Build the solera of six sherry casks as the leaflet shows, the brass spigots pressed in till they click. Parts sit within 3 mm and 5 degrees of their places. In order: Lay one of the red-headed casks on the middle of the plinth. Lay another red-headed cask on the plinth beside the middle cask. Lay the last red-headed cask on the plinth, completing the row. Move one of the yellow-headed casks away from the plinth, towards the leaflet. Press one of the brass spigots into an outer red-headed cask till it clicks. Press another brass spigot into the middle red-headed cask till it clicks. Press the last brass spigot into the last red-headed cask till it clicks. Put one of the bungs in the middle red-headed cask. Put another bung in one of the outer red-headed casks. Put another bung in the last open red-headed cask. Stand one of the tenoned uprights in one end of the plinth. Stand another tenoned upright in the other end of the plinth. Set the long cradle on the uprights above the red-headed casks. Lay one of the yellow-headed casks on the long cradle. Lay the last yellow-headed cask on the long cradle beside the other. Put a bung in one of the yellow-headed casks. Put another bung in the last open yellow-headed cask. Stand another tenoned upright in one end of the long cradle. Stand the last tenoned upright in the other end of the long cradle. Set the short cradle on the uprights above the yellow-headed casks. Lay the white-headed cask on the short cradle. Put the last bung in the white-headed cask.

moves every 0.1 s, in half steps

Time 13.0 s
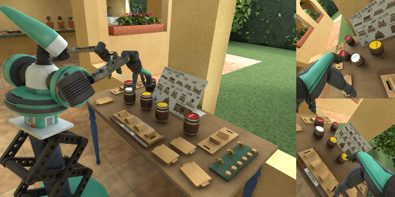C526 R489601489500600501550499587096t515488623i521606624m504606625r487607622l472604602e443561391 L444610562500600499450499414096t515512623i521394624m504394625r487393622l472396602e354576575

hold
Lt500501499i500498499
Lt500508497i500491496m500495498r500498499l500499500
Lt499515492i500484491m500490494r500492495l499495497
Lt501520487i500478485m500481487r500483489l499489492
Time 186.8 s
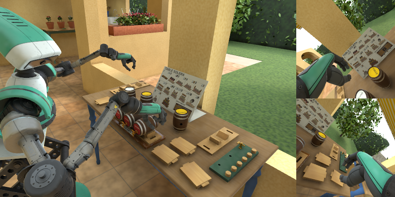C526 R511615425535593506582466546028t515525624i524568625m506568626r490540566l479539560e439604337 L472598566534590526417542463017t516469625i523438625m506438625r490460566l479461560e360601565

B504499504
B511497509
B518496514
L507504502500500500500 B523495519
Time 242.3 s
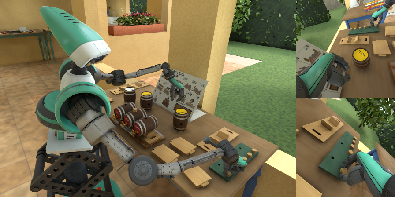C526 R595668410500600501578499562018t515529625i524561625m507563625r490540566l479539559e496627370 L545637528484596477405491529016t515469624i524438625m506438625r490460566l479461560e450612556

Rt501515496i499495498m499496498
Rt501513496m500495498r500500497l501500497
Rt501512497r500500497l501500497
Ri499494498r500500497
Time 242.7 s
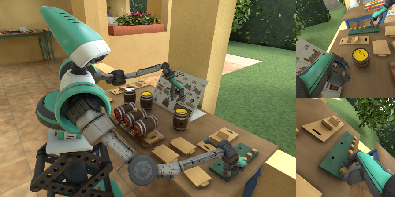C526 R594668410500600501578499562016t515531624i524562625m507563625r490540562l479539556e496627370 L545637528484596477405491529016t515469624i524438625m506438625r490460566l479461560e450612556

Rr500500497l500500498
Rr500500497l500500498
hold
Rt502512497i499494499r500501497l500501498
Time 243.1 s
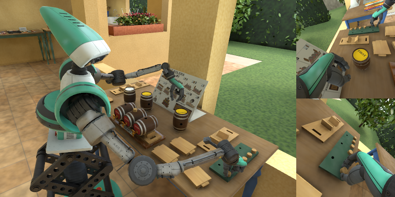C526 R594668410500600501578499562016t515531624i524562625m507563625r490540559l479539554e496627370 L545637528484596477405491529016t515469624i524438625m506438625r490460566l479461560e450612556

hold
hold
R501498502r499501499l500501499
hold
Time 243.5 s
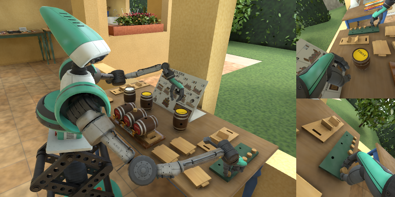C526 R595668410500600501578499562016t515531624i524562626m507563625r490541557l479540552e496627370 L545637528484596477405491529016t515469624i524438625m506438625r490460566l479461560e450612556

hold
Rm499495498r500501499l500501499
R500498500
R500494500
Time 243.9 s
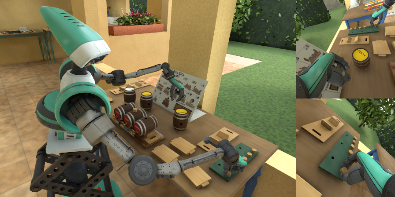C526 R595668410500600501578499562016t515531624i524562626m506563625r490542556l478542551e497627370 L545637528484596477405491529016t515469624i524438625m506438625r490460566l479461560e450612556

R500486500
R500476500
R499468498
R499462498
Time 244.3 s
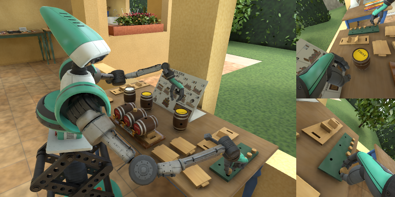C526 R595663410501600501578499562016t515531624i524562626m506563625r490542556l478542551e497626370 L545637528484596477405491529016t515469624i524438625m506438625r490460566l479461560e450612556

R499462498
R500468500
R500478500
R500488500
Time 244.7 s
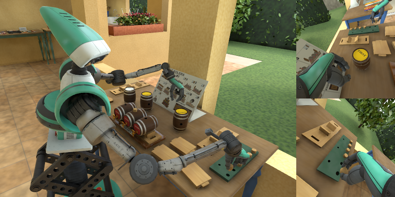C526 R595657410501600501578499562016t515531624i524562626m506563625r490542556l478542551e498624369 L545637528484596477405491529016t515469624i524438625m506438625r490460566l479461560e450612556

hold
hold
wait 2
R491494511500496500500
R480488522501492502500
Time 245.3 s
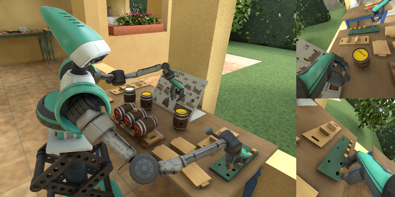C526 R594657411500600501578499563016t515531624i524562626m506563625r490542556l478542551e498624369 L545637528484596477405491529016t515469624i524438625m506438625r490460566l479461560e450612556

R463474537503484503500
R448464547503478503500
R433456554504472502500
R424454556505468503500
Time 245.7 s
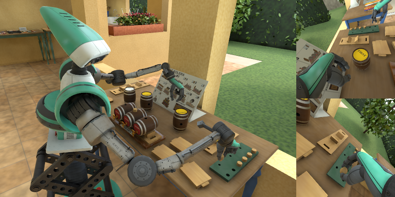C526 R584650420499600502568499574016t515531624i524562626m506563625r490542556l478542551e496625367 L545637528484596477405491529016t515469624i524438625m506438625r490460566l479461560e450612556

R420454557505464503500
R419458559504462502500
R420460560504462502500
R420462560504462502500t501511497i498493498r500501500
